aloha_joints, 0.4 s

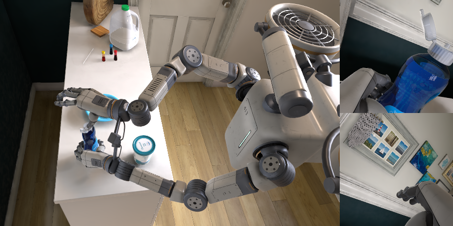R joints 110 -1 -112 64 -139 76 -83, 661 -1 362, 59 -19 -79, 74 -26 62, 96, tips 15 -13 122, 21 105 124, 4 108 124, -12 108 121, -28 105 102. L joints 42 4 -33 53 55 -23 40, 640 -51 108, 22 -87 -45, -97 -25 0, 49, tips 16 -12 124, 21 -74 125, 4 -79 125, -13 -82 121, -28 -89 109. Torso joints 708. Camera 491 500 1013, -16 -62 -77, -99 5 16
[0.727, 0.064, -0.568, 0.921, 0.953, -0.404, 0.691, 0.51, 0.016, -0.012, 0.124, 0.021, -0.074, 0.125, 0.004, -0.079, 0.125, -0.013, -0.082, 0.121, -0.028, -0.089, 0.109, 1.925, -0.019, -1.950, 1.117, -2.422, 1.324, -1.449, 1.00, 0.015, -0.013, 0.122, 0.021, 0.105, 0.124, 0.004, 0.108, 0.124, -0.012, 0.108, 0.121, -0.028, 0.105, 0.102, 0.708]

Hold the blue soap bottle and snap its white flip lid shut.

[0.729, 0.064, -0.568, 0.920, 0.953, -0.406, 0.692, 0.35, 0.014, -0.026, 0.122, 0.021, -0.070, 0.125, 0.004, -0.074, 0.124, -0.012, -0.079, 0.121, -0.028, -0.090, 0.109, 1.908, -0.030, -1.937, 1.087, -2.434, 1.318, -1.464, 1.00, 0.014, -0.014, 0.122, 0.021, 0.107, 0.123, 0.004, 0.107, 0.124, -0.013, 0.108, 0.121, -0.028, 0.106, 0.102, 0.707]
